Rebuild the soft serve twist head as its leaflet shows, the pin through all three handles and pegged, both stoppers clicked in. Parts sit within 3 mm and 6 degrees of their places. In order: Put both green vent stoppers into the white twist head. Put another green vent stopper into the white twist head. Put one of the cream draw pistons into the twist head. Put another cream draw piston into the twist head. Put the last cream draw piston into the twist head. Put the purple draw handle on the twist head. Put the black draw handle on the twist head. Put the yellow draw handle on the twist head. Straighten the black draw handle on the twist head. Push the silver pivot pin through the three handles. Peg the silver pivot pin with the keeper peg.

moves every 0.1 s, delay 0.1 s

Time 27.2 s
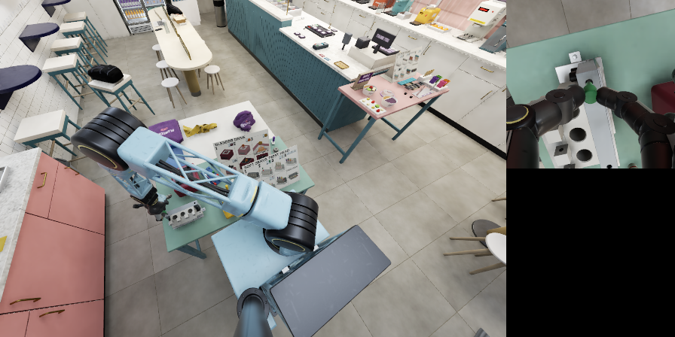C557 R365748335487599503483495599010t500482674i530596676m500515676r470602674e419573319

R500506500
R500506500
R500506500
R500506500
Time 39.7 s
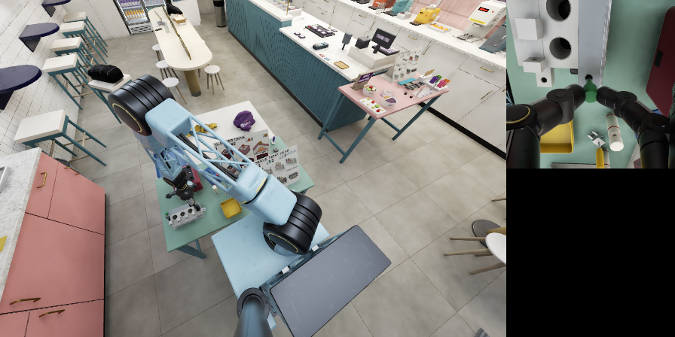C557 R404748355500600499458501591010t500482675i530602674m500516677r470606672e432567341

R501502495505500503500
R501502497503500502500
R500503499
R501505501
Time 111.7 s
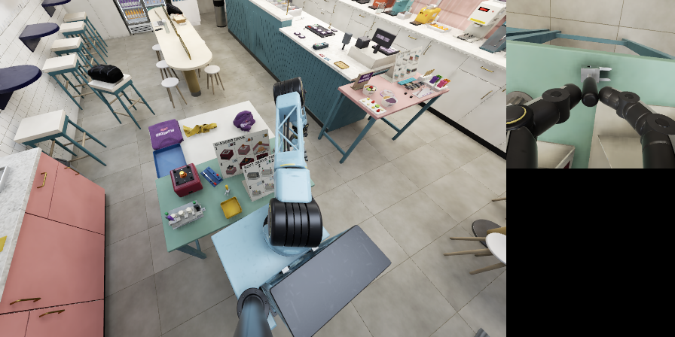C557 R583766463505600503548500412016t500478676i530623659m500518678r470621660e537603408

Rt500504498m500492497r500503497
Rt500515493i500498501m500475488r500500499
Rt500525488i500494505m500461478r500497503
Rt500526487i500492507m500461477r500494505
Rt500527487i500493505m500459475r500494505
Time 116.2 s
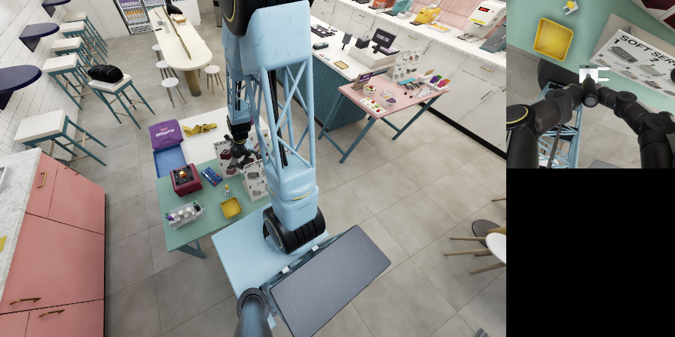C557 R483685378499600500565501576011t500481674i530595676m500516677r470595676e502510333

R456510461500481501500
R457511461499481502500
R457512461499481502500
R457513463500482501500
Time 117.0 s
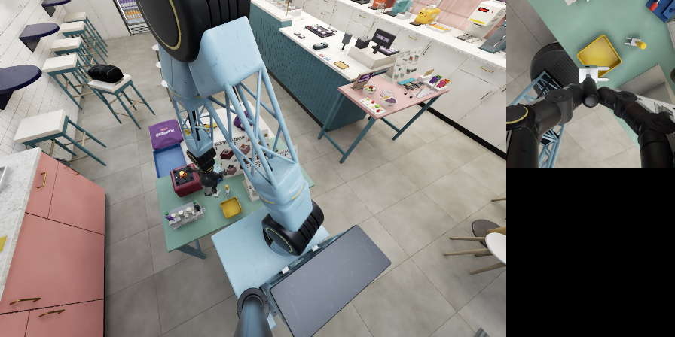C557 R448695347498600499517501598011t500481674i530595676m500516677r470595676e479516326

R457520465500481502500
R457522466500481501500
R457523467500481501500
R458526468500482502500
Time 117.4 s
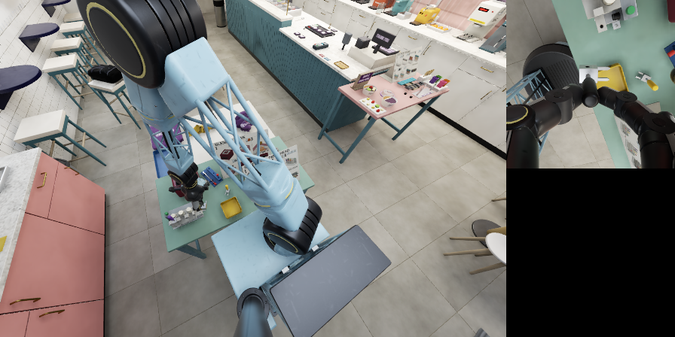C557 R430704333497600499490501600011t500481674i530595676m500516677r470595676e463523322

R458528470500484502500
R459532473500486501500
R460535477500489501500
R464538483500492501500
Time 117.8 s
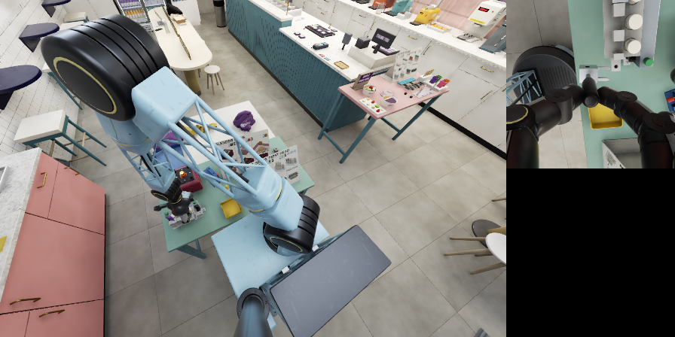C557 R411717319496600498465501594011t500481674i530595676m500516677r470595676e442538315

R469540490500495502500
R477538496
R484531501500499501500
R491520503
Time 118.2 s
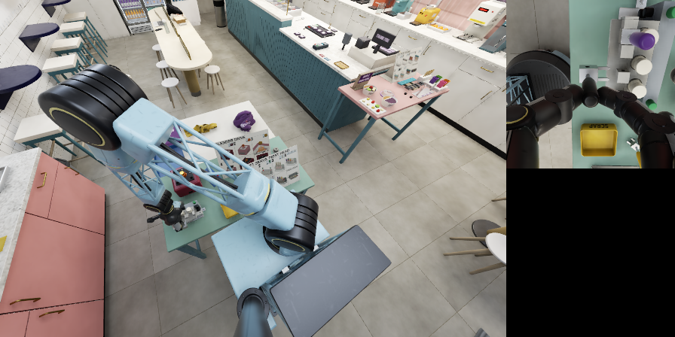C557 R399733315496600498459500591011t500481674i530595676m500516677r470594676e429552315

R497509503
hold
hold
hold
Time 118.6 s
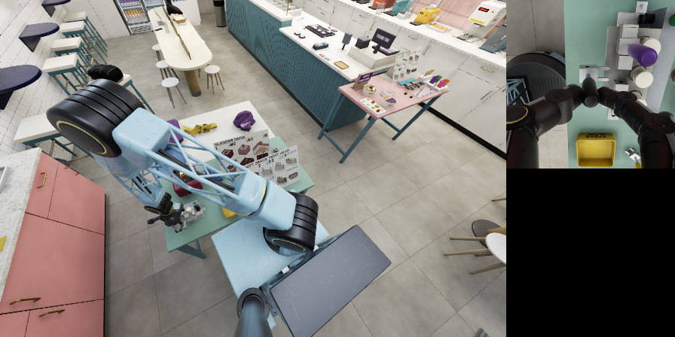C557 R397737316496600498459500591011t500481674i530595676m500516677r470594676e428555315

R500501500503501501500
R500502500505502502500
R500501500
R498500504502501501500
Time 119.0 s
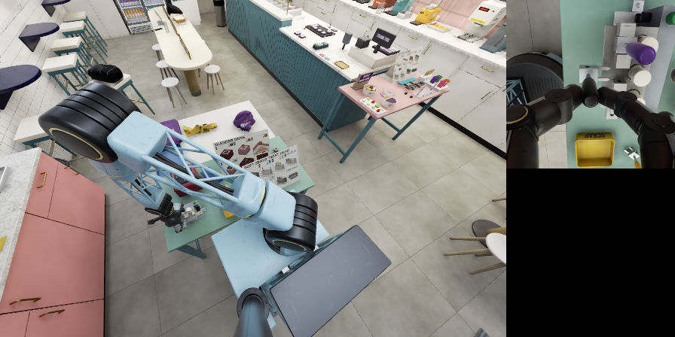C557 R397737316494600501460497592011t500481674i530595676m500516677r470594676e426555310

R497499509501500500500
R496499510
R495499510
R495500512
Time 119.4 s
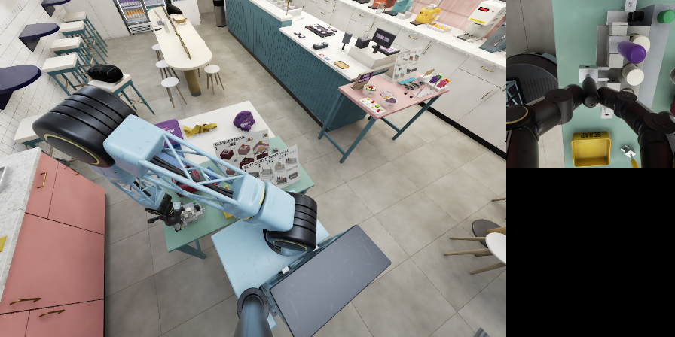C557 R396737319494600503460495592011t500481674i530595676m500516677r470594676e426555309

R495500514
R495500513
R495499511e503502513
R495499511
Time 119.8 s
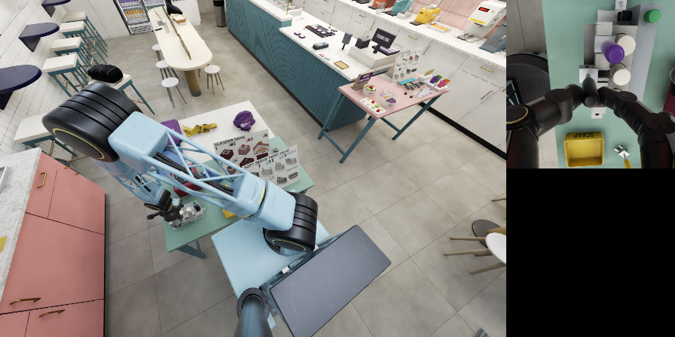C557 R394737325494600503460495592011t500481674i530595676m500516677r470594676e427556315

R496500510
R496500510
R497501506
R499501503
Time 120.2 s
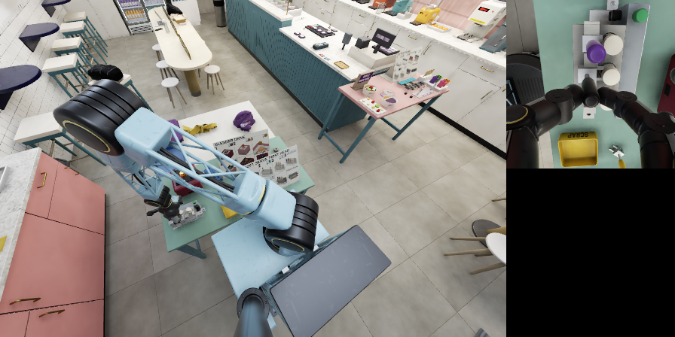C557 R392737328494600503460495592011t500481674i530595676m500516677r470594676e428557318

R500502501
R500502500
hold
hold
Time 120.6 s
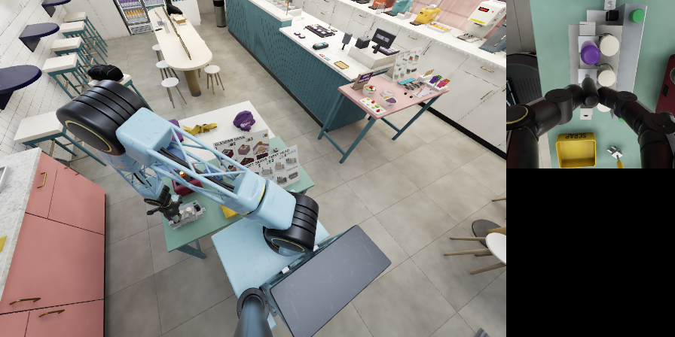C557 R391738329494600503460495592011t500481674i530595676m500516677r470594676e427557319

hold
hold
Rt500520491m500466481
Rt500507497m500488495
Rt500499500m500500501
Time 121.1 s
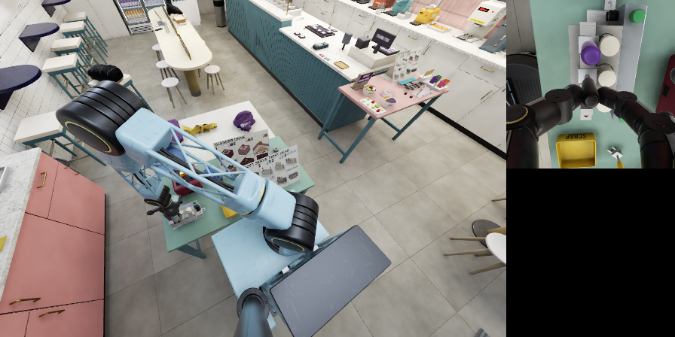C557 R392738329494600503460495592012t500481674i530595676m500516677r470594676e427557318

Rm500501500
Rt500499500
R501498500m500500499
R501489500t500497500m500501499
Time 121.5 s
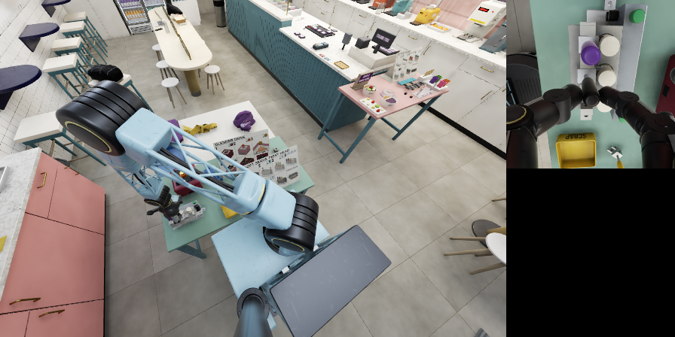C557 R392738329494600503460495592017t500479675i530595676m500519678r470594676e427557318

R502479502t500492500i500510495m500508499r500510495
R511476511t500487501i500520489m500512500r500519489
R522480521499501501500t500490501i500520489m500510500r500520488
R533492531498502502500t500495501i500515490m500505501r500519487
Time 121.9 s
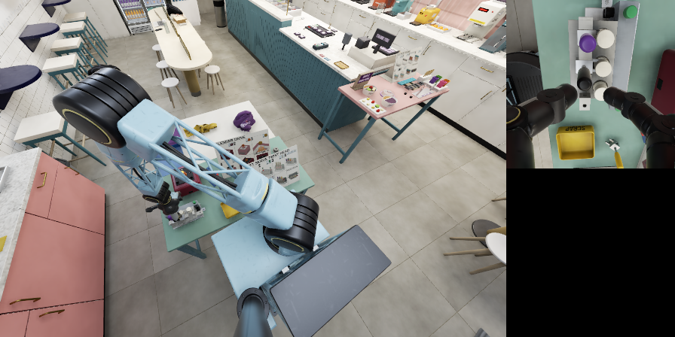C557 R394731332494600503460495592033t500471675i530608669m500527678r470607670e431552319

R538502537498503504500t500499500i500512491r500513491
R541510538498503504500i500509493r500508494
R541512537497504505500t500501500i500506495r500504497
R540514536497504505500i500502498r500501499
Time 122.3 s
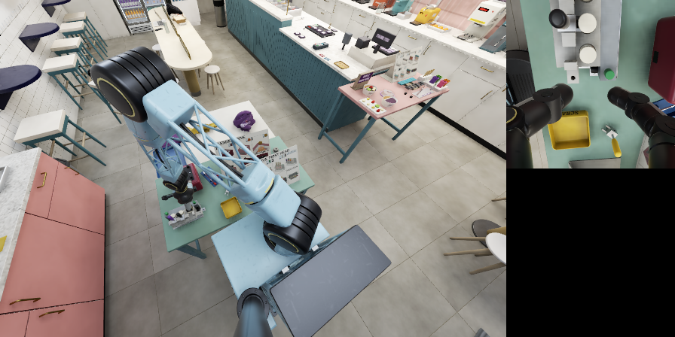C557 R411732347488599500465495593039t500468675i530624658m500530678r470623659e444550341

R539515537497503505500i500501499r500502498
R538515536497503505500i500503497e534514553
R537515535497504505500r500503497e535515549
R539517535497504505500e536517547
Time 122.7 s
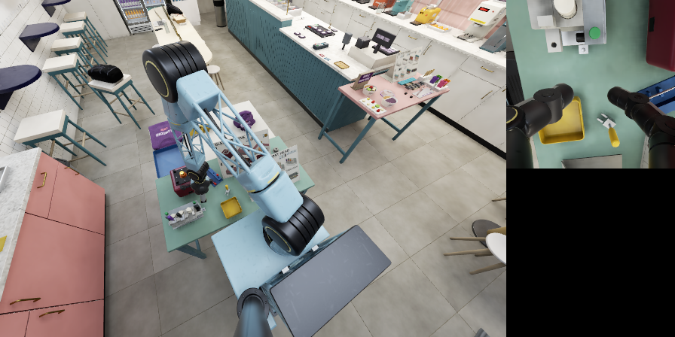C557 R424737359482598498469496595038t500468676i530622659m500530678r470622659e453554357

R541518538497504505500e538519546
R540519537497503505500e538520542
R539520536497503504500e538521539
R536520533498503504500e538522536
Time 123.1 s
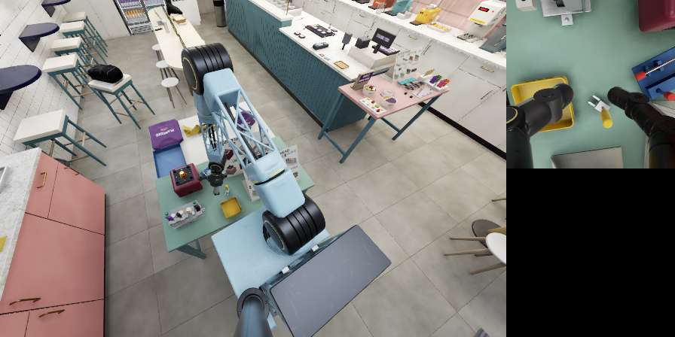C557 R442746375475597494474499597038t500469676i530622659m500530678r470622659e472563379

R533518531498503503500i500504496e541521534
R527516524e536518527
R520513518
R511508510
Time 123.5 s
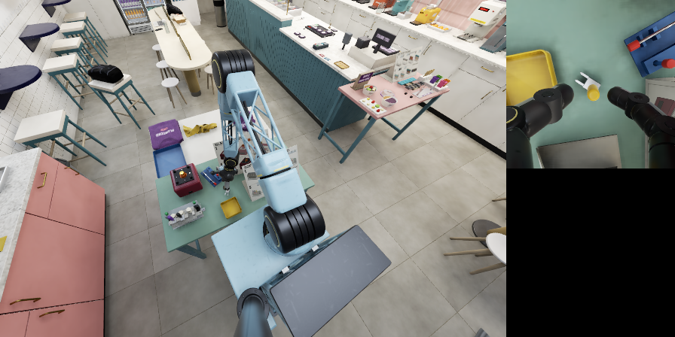C557 R452752385472596493476500597038t500469676i530622659m500530678r470622659e484570388

hold
hold
hold
R499508499t500502501i500503498m500497500r500502498
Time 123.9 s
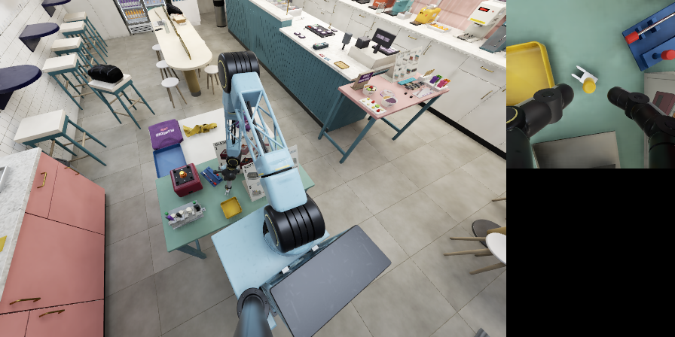C557 R455753387472596493476500597038t500469676i530622659m500530678r470622659e488572391

R498517499t500504501m500495500
R498524499t500501500m500499500
R499523499t500508498i500498501m500488497r500502498
R500519499t500502500i500501499m500498500r500503497
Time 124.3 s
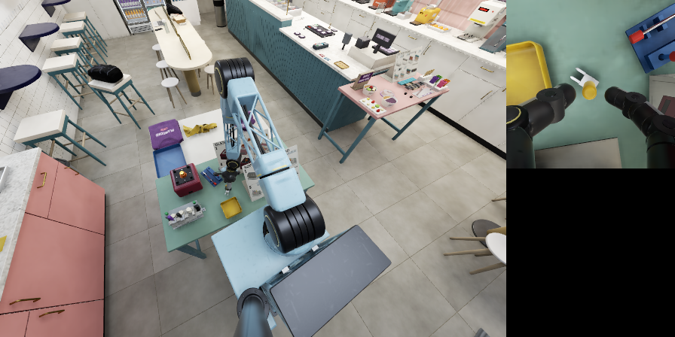C557 R454760386472596493476500597032t500471676i530624657m500527678r470621660e484577392

R501513500t500506498i500499501m500491497r500502498
R500507500t500499500i500502499m500503501r500505496
Rm500503501
R500500500t500498501
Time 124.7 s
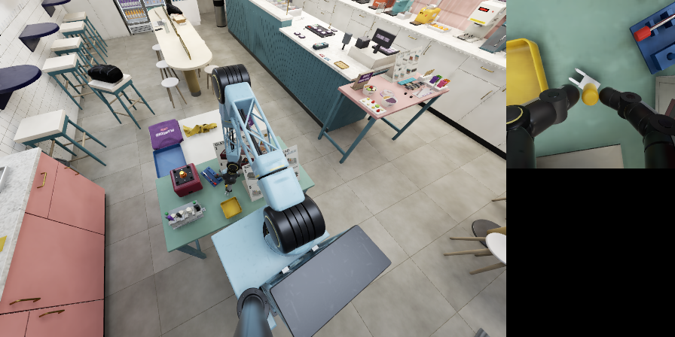C557 R454765386472596493476500597023t500475675i530624657m500521677r470622659e481583393

hold
hold
Rt500502500m500497500
Rt500506500m500495500
Rt500509500m500495500
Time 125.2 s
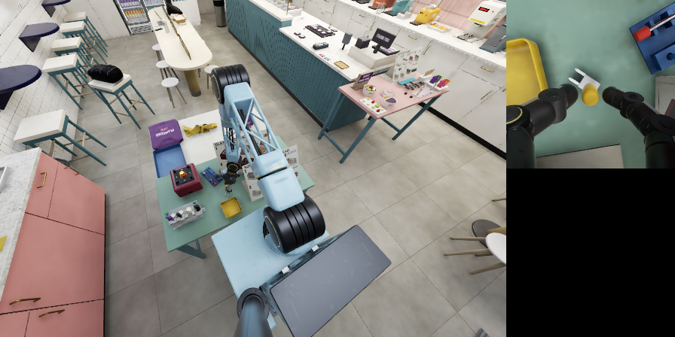C557 R454765386472596493476500597026t500474676i530625657m500523678r470625656e480583393

Rt500505500m500495500
Rt500505500m500495500
Rt500504498m500492497r500499501
Rt500516493i500497503m500475488r500495505
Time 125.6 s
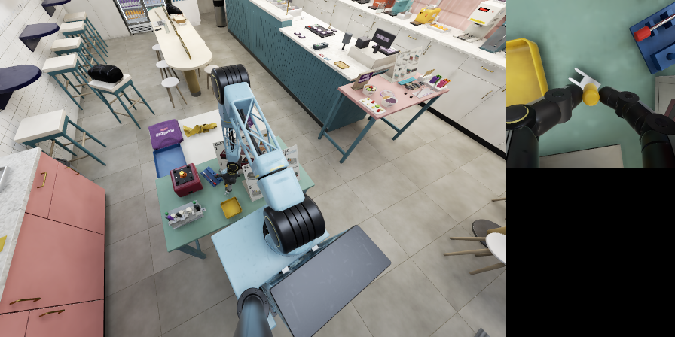C557 R454765386472596493476500597016t500480676i530625657m500518679r470625656e480583393

Rt500526487i500493506m500461478r500493506
Rt500527487i500492507m500461478r500492507
Rt500527486i500492506m500459476r500490508
Ri500492506r500493505
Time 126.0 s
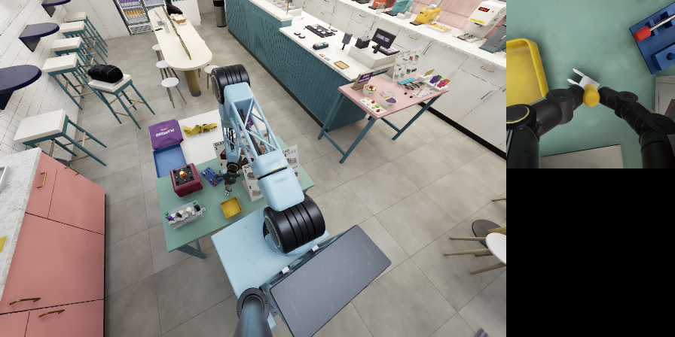C557 R454765386472596493476500597012t500482675i530618663m500517677r470616664e480583393

Rt500527487i500492506r500494504
Ri500492505r500496503
R500498500i500493505m500458475r500495503
R498491498
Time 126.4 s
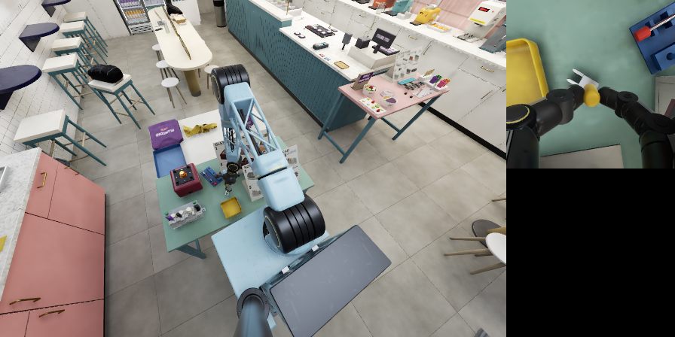C557 R454765386472596493476500597011t500482674i530607671m500517677r470609670e480583393

R496483495i500496502r500498501
R492477487502504500500i500501499r500497501e480476481
R489476481504508499500i500502499r500497502e463474470
R487479479506512498500i500498501r500496502e452477462
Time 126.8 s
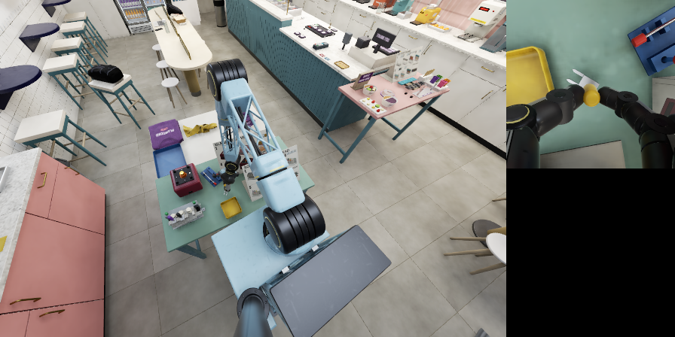C557 R451758383471596496480498598011t500482674i530605672m500517677r470604672e478578389

R489483482507514497500i500497502r500495502e450483459
R492487485508516498500i500499501r500498501e451488458
R491487486508517498500i500499500r500497501e455490458
R491489485509518499500i500501499r500496502e456494457
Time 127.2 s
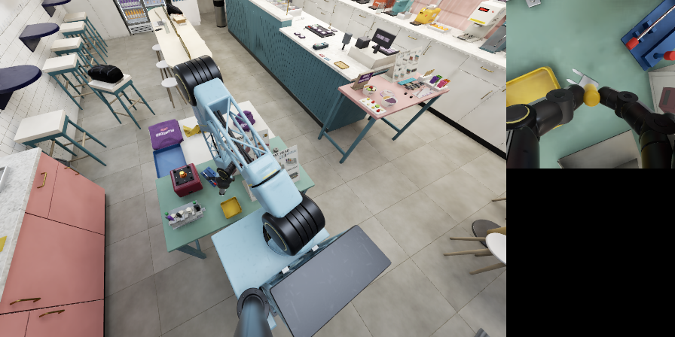C557 R448751377475596510500489599011t500482674i530605672m500517677r470600674e460569374

R491488485509518500500e456495454
R491489485509518500500i500498501r500497501e457497451
R491489485509518501500e460498451
R491489484509518502500
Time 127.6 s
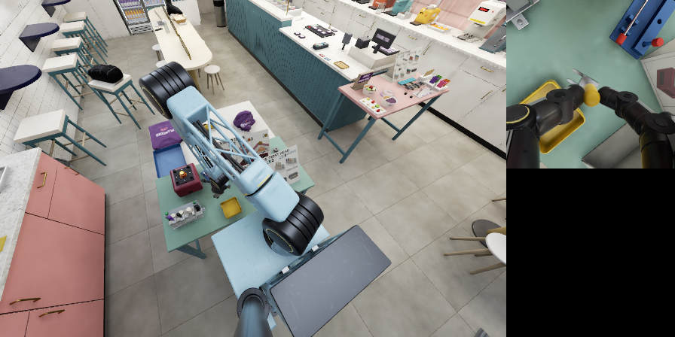C557 R444747372480594527524478594011t500482674i530604673m500517677r470595676e444567358

R491489483508517502500i500497501r500499500
R490489483508518503500
R489490483508518504500i500497501
R489490483507518505500i500496502
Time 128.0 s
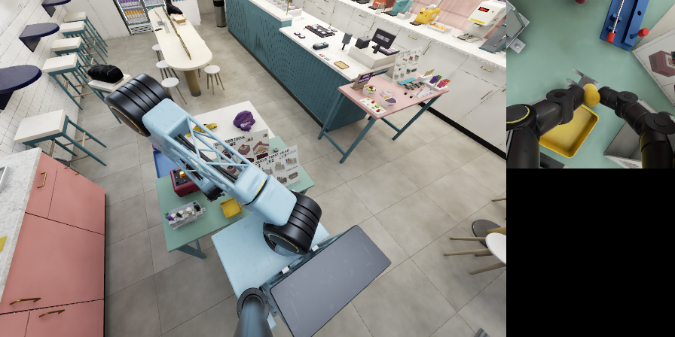C557 R441742365484590542548470582011t500482674i530600674m500517677r470594676e432566340

R489490483507518505500
R489489483506518506500i500496502
R488489482505518506500e488496462
R488489482504518507500e492494465
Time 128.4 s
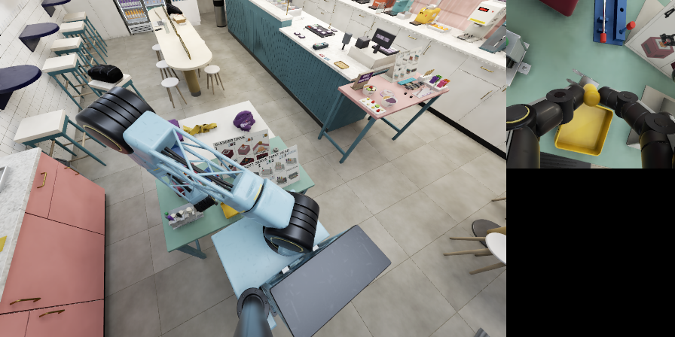C557 R436737359489584552569468565011t500482674i530596676m500517677r470594676e425565325

R488490481503517507500
R488490481502517507500
R488490482501518507500
R487490482500518508500
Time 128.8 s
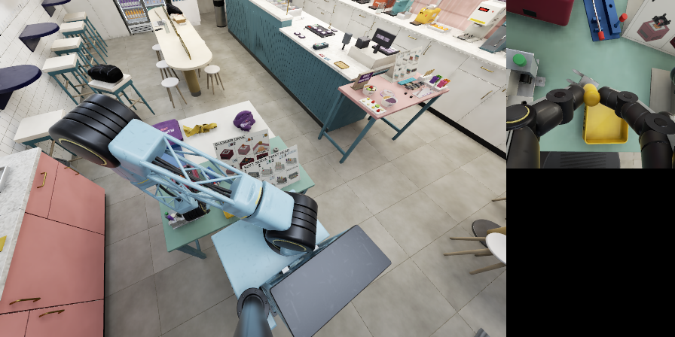C557 R431733352495582557586474544011t500482674i530595677m500517677r470594676e423562313

R487490481499518508500
R488490482498517508500
R487491482497517507500
R487492482496517507500
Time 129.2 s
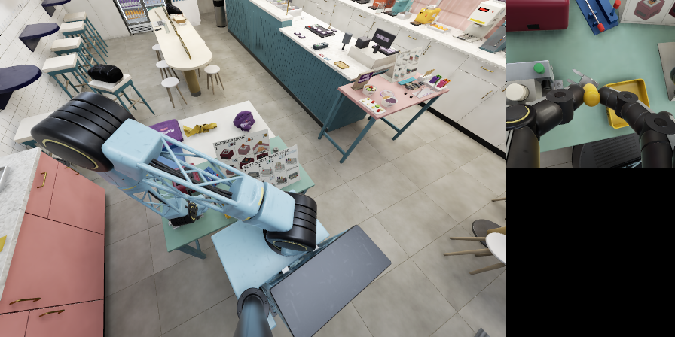C557 R426729344500582557597485522011t500482674i530595677m500517677r470594676e425557308

R487492482496518507500
R487492483495518507500
R488493483494517506500
R488495483493517506500
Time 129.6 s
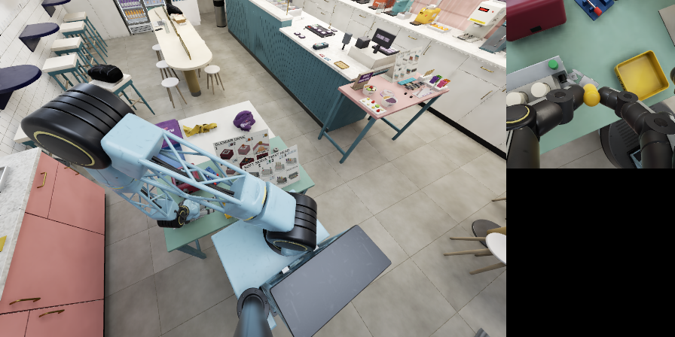C557 R421726336506586550600497494011t500482674i530595677m500517677r470594676e428551307

R488496484493517505500
R488497484493518504500
R487498484493518504500
R488500483492517504500
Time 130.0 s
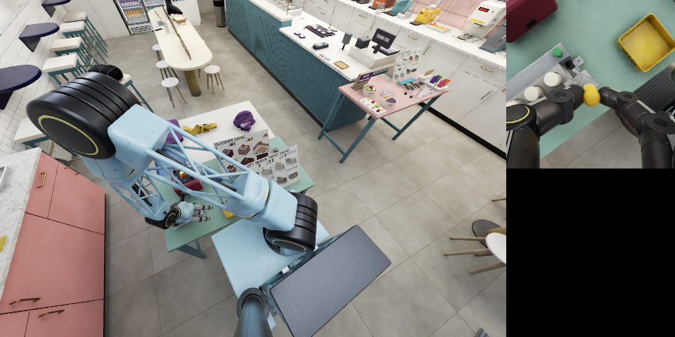C557 R416725330510591541596501473011t500482674i530595677m500517677r470594676e431549310

R488503484492517503500
R488509484493517502500
R487518484493517502500
R489524486495512501500
